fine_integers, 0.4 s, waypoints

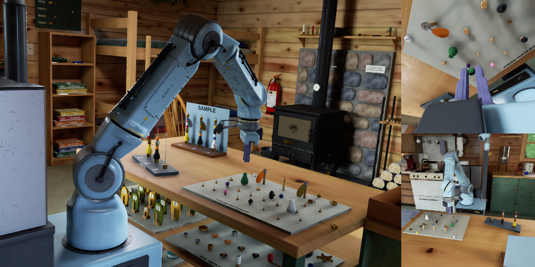R 563 -29 115, 0 -1 -100, -64 -77 1, 12. Base. Camera -427 -871 432, 67 72 -19, 74 -67 6
56329,-2908,11472,29496,-10591,-36,1216,0,0,0

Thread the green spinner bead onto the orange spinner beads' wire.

54459,8827,13841,30298,-8136,-102,943,-1,20,0
